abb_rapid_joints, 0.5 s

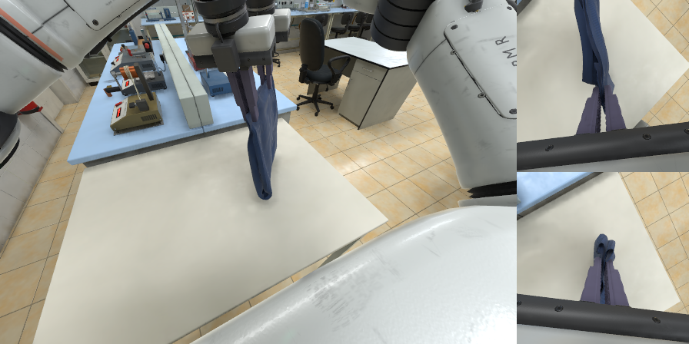R joints 118 19 -118 42 -71 95 55, 635 -292 1122, 12 -18 -98, -62 -78 7, 7. L joints 104 -15 -69 53 -90 97 32, 474 -171 1129, 11 -23 -97, -63 -77 11, 8. Torso joints 365. Base. Head -25 48. Camera 142 -34 1332, 61 -28 -74, -42 -91 0
T_ROB_R: MoveAbsJ [118.1,18.7,-118.2,42.1,-71.4,94.8,55.3], vmax, fine, tool0;
T_ROB_R: g_MoveTo 7.3;
T_ROB_L: MoveAbsJ [104.2,-14.5,-69.5,53.1,-90.0,96.9,31.6], vmax, fine, tool0;
T_ROB_L: g_MoveTo 8.0;
Set_torso [364.7];
Set_base [0.0,0.0,0.0];
Set_head [-25.1,47.9];

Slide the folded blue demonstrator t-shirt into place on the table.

T_ROB_R: MoveAbsJ [116.7,15.8,-117.2,37.8,-70.1,94.4,62.0], vmax, fine, tool0;
T_ROB_R: g_MoveTo 4.3;
T_ROB_L: MoveAbsJ [104.1,-10.3,-70.5,53.5,-90.2,98.8,20.2], vmax, fine, tool0;
T_ROB_L: g_MoveTo 5.0;
Set_base [0.0,0.1,0.0];
